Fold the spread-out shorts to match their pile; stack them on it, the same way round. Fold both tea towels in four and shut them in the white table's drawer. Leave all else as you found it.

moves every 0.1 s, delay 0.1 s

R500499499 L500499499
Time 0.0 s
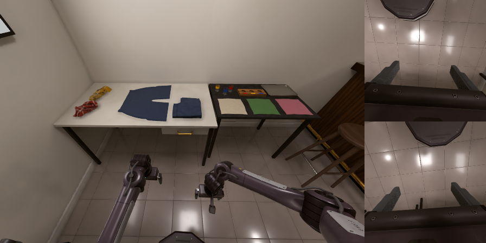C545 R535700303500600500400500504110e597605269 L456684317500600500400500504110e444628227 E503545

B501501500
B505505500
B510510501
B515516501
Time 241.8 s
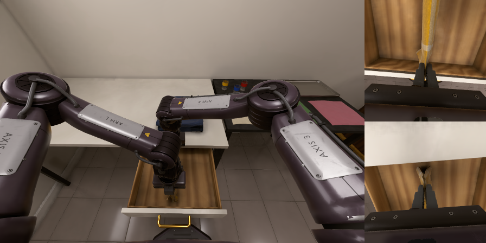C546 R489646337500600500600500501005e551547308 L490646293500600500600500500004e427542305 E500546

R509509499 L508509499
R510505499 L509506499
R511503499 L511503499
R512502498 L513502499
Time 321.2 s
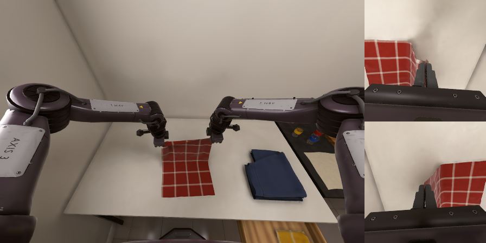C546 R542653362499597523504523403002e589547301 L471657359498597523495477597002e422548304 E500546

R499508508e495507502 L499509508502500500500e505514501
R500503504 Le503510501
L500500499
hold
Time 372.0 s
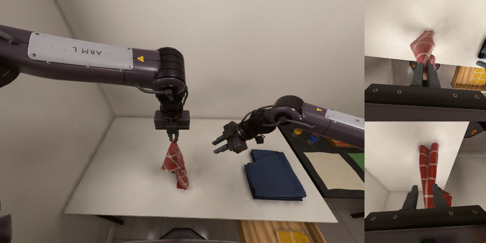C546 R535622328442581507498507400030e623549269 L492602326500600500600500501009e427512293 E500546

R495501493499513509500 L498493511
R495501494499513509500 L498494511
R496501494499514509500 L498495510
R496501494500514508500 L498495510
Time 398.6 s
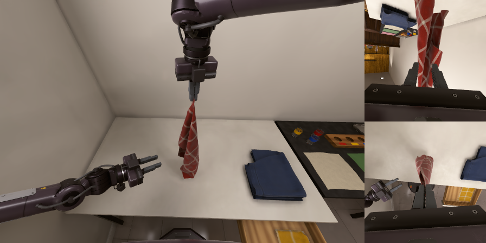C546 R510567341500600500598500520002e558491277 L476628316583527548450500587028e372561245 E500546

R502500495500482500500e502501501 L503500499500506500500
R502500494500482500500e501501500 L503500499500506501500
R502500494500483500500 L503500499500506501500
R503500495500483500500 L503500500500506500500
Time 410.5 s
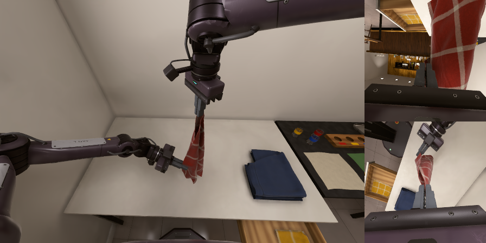C546 R514571327500600500455500589002e571490273 L506638314591535476525500597002e394568285 E500546

R502500498500517500500 L490496501501499502500
R503500498500517500500 L490496501501499502500e496491498
R503499498500517500500 L490497500500499502500
R503499498501518500500 L491497500500499502500
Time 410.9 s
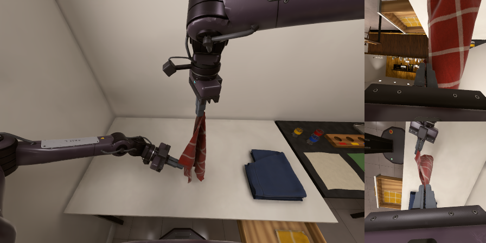C546 R514571327500600500479500598002e572491275 L501637314590538478524500597002e391565283 E500546

R503500498501518500500 L491496500501498503500
R503500498500517500500 L491496500
R503499499500517500500 L492496500501499502500
R503499499500517500500 L492496500500499502500
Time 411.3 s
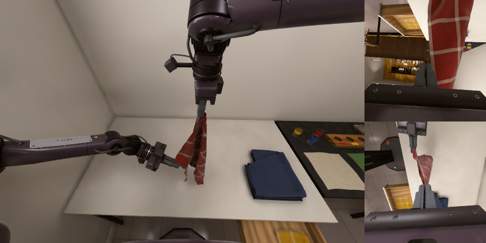C546 R515571327500600500506500600002e574493276 L496636315589541480521500598002e388562280 E500546

R503500498500517500500 L492496500500498503500
R503500498500517500500 L493496500501498503500
R504499498500517500500e499499499 L493496500501499504500
R504499498500518501500e498497495 L493496500501499505500
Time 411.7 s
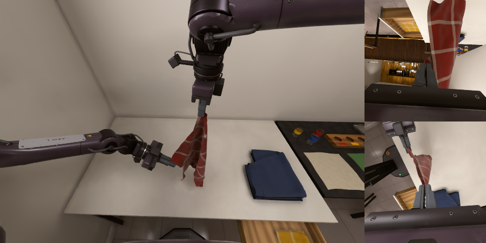C546 R516571327501600500532500595002e575494278 L493634315588545483519500598002e386560278 E500546

R504499498500518500500e500499498 L493495500501499505500
R505500498500517500500e501502503 L493495500501499504500
R505500498500517500500e502503503 L494495501501499504500
R504501498500517500500e501501500 L494495501500499505500
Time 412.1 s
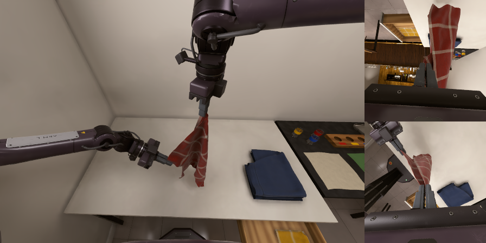C546 R517571327500600500556500583002e576493277 L489633316585551485518500598002e384556276 E500546

R504500498500517500500e499498497 L494494501500499505500
R505499498500517500500e501499499 L494494501501499504500
R505500497500517500500e503502502 L494495500501499504500
R506500497500518500500 L494494501501498505500
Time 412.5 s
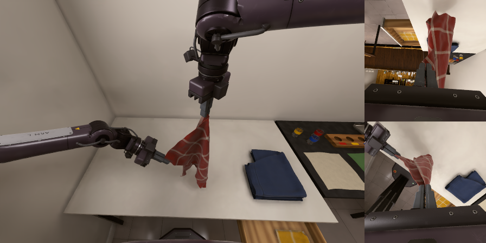C546 R518571327500600500574500568002e577493275 L486631316582556486516501599002e383553274 E500546

R506500498500518500500 L495494501501498505500
R505500498500517500500e501500500 L495493501501499504500
R506501498500517500500e500497496 L495493501501499504500
R506500497501517500500e501499498 L495493500501499505500
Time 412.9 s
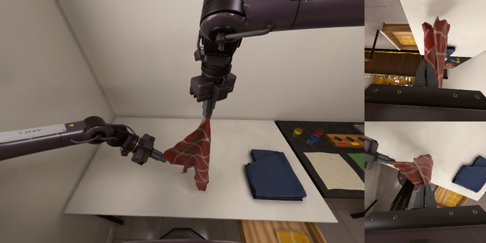C546 R520572326500600500590500543002e578494276 L483628318578562489514500599002e382551272 E500546

R505500497501517500500e503502501 L496493500501499505500
R506500498500517500500 L496493500501499504500
R506501498500517500500 L496493500500499505500
R506501498500517500500 L496493501500498505500
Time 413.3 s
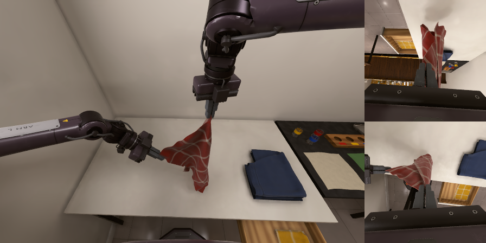C546 R522572326500600500598500518002e580494275 L480625318574567491512500599002e381549271 E500546

R506501498500518500500e501500500 L496493501501498506500
R506500498500518500500e499497496 L496492501501499507500
R506500497500517500500e501499498 L496491500501499507500
R506501497500517500500e503503501 L496492500501499507500
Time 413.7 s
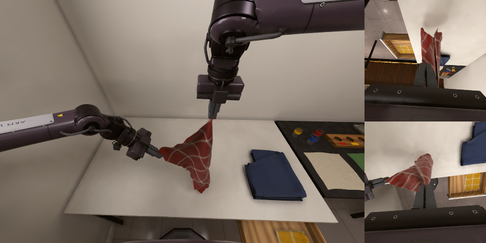C546 R524573326500600500600500491002e582494274 L478622319567574493510500600002e381546270 E500546

R506501498500517500500e504504503 L496491501500498507500
R506501499500517500500e504504503 L496491501500498507500
R507502498500517500500e504503503 L496491501501499507500
R507502498500517500500e503501499 L496490501501499506500
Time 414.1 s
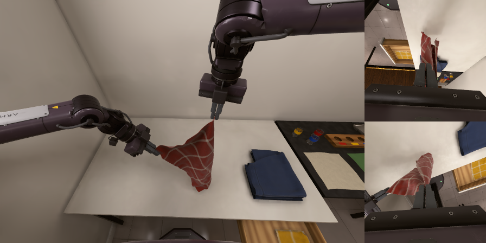C546 R527573326500600500594500465002e584495275 L476619320560580495507500600002e382542271 E500546

R507501498500517500500e501498496 L497489500500498506500
R507501497500517500500e502499498 L497489499500498507500
R507502497500518500500e504502501 L497488500501499507500
R507503498500518500500 L498488501501499507500
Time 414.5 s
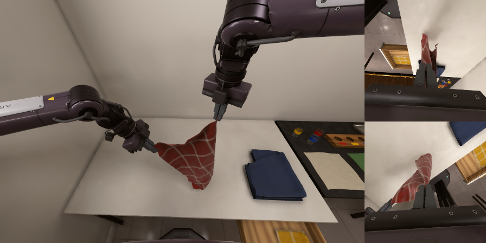C546 R529574325500600500581500442002e586495273 L474614321551586497505500600002e383538272 E500546

R508503498500517500500 L498487500500499507500
R508502498500517500500 L498486500500499507500
R508502498500517500500 L499485500500498507500e509485506
R508503497500517500500e503501498 L499484499501498509500e513481508
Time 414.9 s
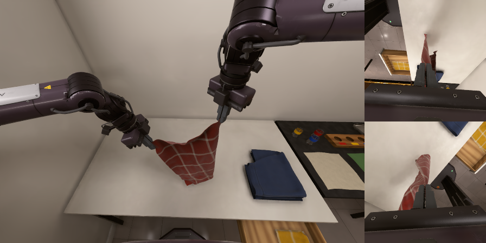C546 R532575325500600500563500422002e589497274 L472609321542591498503500600002e386534274 E500546

R508504496500517500500e502498495 L499483498501499511500
R508505496500517500500e504500497 L500480499500499511500
R509506496500516500500e506504501 L500478499500499512500
R510507496500516500500e508506502 L501477499500499512500
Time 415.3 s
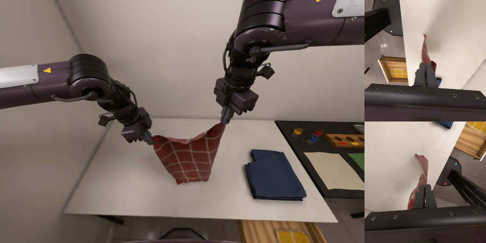C546 R535577324500600500541500409002e591497272 L472601321528596500501500600002e392525278 E500546

R510508496500517500500e508507502 L502475499500499512500e527470506
R510508496500517500500e509507502 L502473499500499512500e532463500
R510508495500516500500e508507501 L502473499500499511500e534461495
R508507495501513500500 L502477498500499509500e531467493
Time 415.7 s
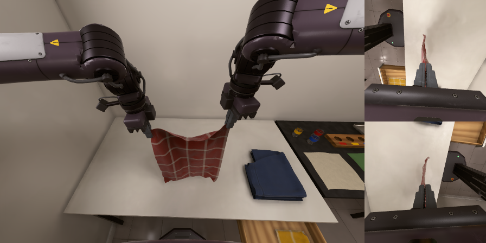C546 R539581323500600500516500401002e595500272 L472591321510599500500500600002e403511279 E500546

R505505496500509500500 L501483498500500507500e524475493
R502502498500505500500 L500491498e514487496
L499498499500500501500
L498500500
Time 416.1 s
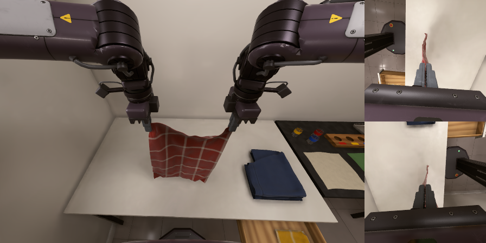C546 R542583322500600500501500400002e597502272 L472583322500600500499500600002e412500276 E500546

hold
hold
hold
hold
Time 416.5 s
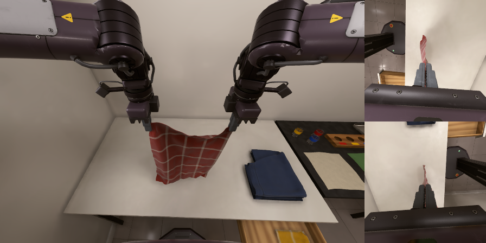C546 R542583322500600500501500400002e598502272 L472583322500600500499500600002e413500276 E500546

hold
hold
R498499499 L498500499
hold
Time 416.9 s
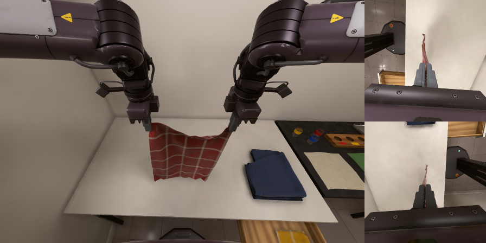C546 R542583322500600500501500400002e597502272 L472583322500600500499500600002e413500276 E500546

hold
hold
hold
R500499499
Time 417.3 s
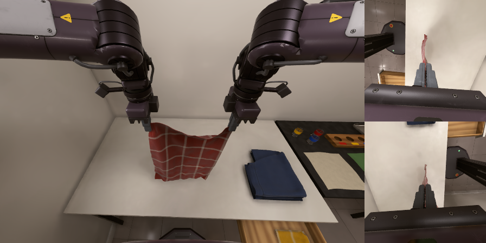C546 R542583322500600500501500400002e597502272 L472583322500600500499500600002e413500276 E500546

hold
hold
hold
hold
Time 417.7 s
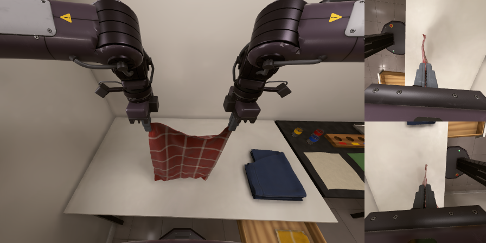C546 R541583322500600500501500400002e597502272 L472583322500600500499500600002e412500276 E500546

hold
hold
hold
hold
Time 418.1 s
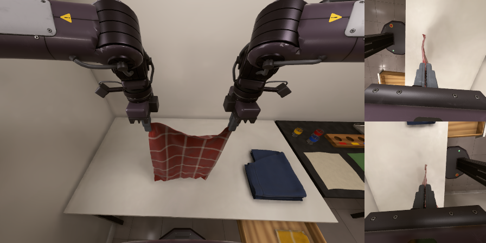C546 R542583322500600500501500400002e597502272 L472583322500600500499500600002e412500276 E500546

hold
hold
hold
hold
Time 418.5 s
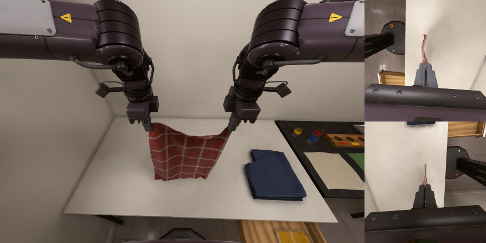C546 R542583322500600500501500400002e597502272 L472583322500600500499500600002e412500276 E500546

hold
hold
hold
hold
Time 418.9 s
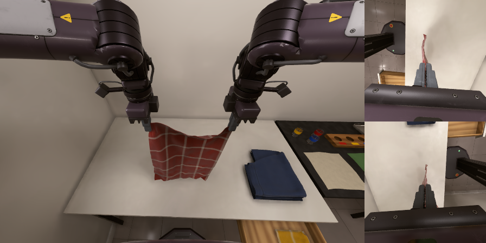C546 R542583322500600500501500400002e597502272 L472583322500600500499500600002e412500276 E500546

hold
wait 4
R500501495 L499501495
R501503492 L499504492
R502505488 L499507488
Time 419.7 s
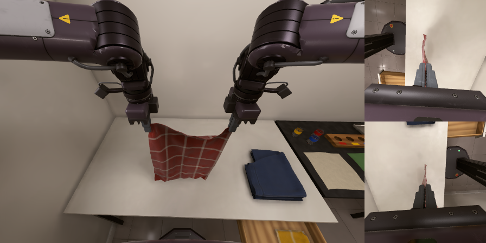C546 R542584321500600500501500400002e598502272 L472584321500600500499500600002e412500276 E500546

R502507484 L499509485
R502508483 L499509483
R502508484 L499509483
R502508484 L499510484
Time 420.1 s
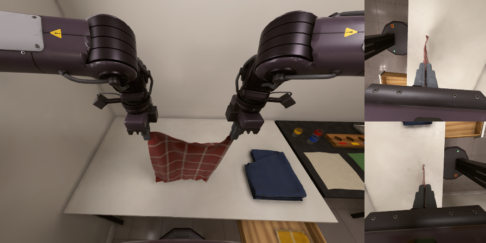C546 R543587316500600500501500400002e601504270 L472588315500600500499500600002e409502276 E500546

R502508484 L498510484
R502508484 L498510484
R502508483 L499510483
R502508482e506502495 L499509482e496502498
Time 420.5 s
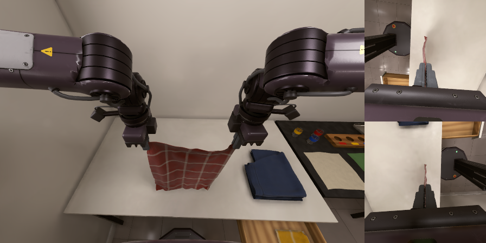C546 R544591309500600500501500400002e605506269 L471593308500600500499500600002e406504275 E500546

R502508481 L499509480e496501498
R502507480 L499509480
R502508482 L500509483
R501509488 L499510488
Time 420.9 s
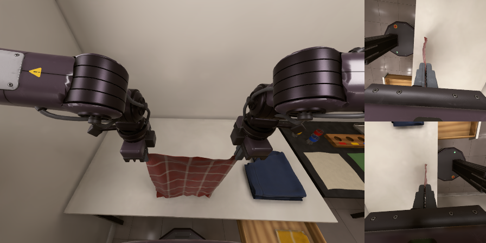C546 R545594302500600500501500400002e609508266 L471596302500600500499500600002e404506275 E500546

R501511493 L499512492
R500513499 L499515499
R500515504 L499516504
R500515507 L500515507
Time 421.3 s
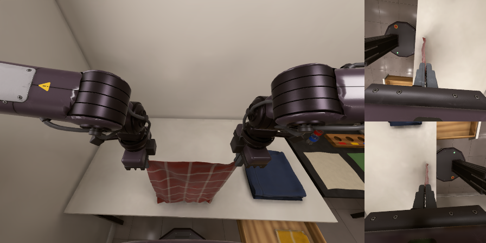C546 R545600300500600500501500400002e610510267 L471603299500600500499500600002e403508277 E500546

R500513509 L500513510
R500509512 L499509512
R500506514 L499505514e505501505
R499504515 L500503515e506500505
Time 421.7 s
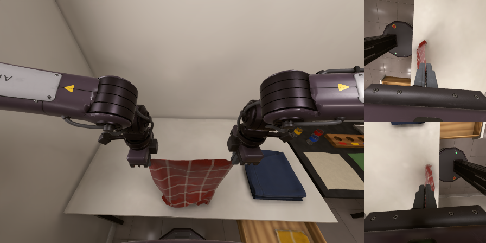C546 R545606305500600500501500400002e609512271 L471608304500600499499501600002e405510280 E500546

R499503516 L500503517e507501506
R499503517 L500504517
R500503517e490498509 L500503517
R500503517 L499503516
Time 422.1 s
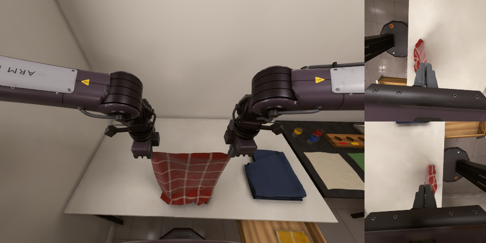C546 R545607313500600500501500400002e606512275 L471610312500600500499500600002e408511283 E500546

R500503515 L499503515
R499502511 L500502512
R500501508 L500502508
R500500504
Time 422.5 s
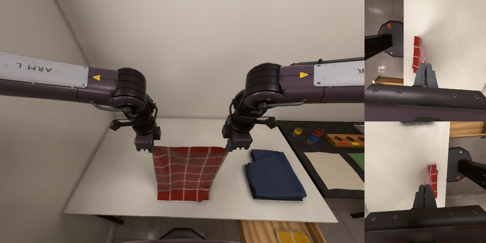C546 R545609319500600500502500400002e603512278 L471611318500600500499500600002e410512285 E500546

R500500500
hold
hold
hold
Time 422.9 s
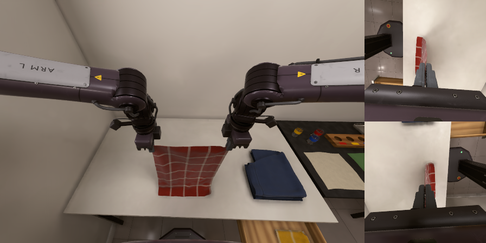C546 R545609320500600500502500400002e602512279 L471611319500600500499500600002e410512285 E500546

hold
hold
hold
hold
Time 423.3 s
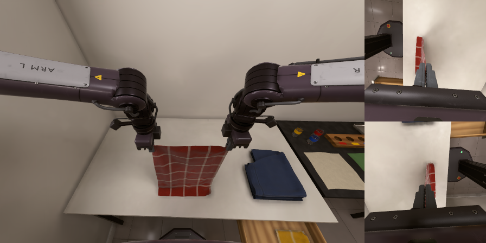C546 R545609320500600500501500400002e602512279 L471611319500600500499500600002e410512285 E500546

hold
hold
hold
hold
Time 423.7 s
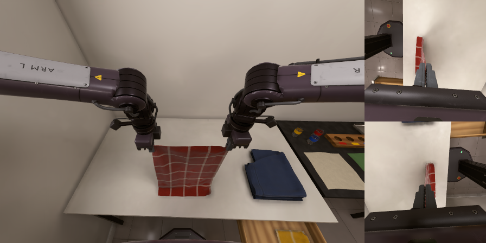C546 R545609320500600500501500400002e602512279 L471611319500600500499500600002e410512285 E500546

hold
hold
hold
hold
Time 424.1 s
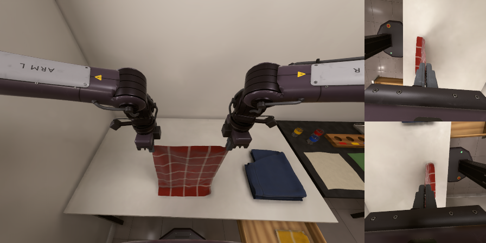C546 R545609320500600500501500400002e602512279 L471611319500600500499500600002e410512285 E500546

hold
hold
hold
hold
